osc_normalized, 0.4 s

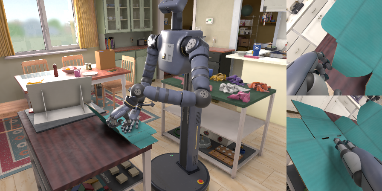R 405 49 791, 14 11 -98, 76 62 18, 30, tips 56 104 74, 27 144 96, 5 154 101, -18 145 97, -40 121 87. L 577 240 950, -1 0 -100, -96 27 1, 30, tips 16 -16 107, 16 -78 108, 6 -43 74, -10 -40 66, -21 -39 60. Base. Camera 901 1135 1468, -44 -83 -34, -88 47 -2

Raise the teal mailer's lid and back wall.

[0.066, 0.019, 0.191, -0.003, 0.000, 0.088, 0.61, 0.000, 0.000, 0.000, 0.000, 0.000, 0.000, -0.001, -0.013, 0.005, 0.000, 0.000, 0.000, 0.000, 0.000, 0.000, -0.091, 0.328, -0.001, 0.000, 0.000, 0.000, 0.37, 0.000, 0.000, 0.000, 0.000, 0.000, 0.000, 0.000, 0.000, 0.000, 0.000, 0.000, 0.000, 0.000, 0.000, 0.000, 0.000, 0.000, 0.000]
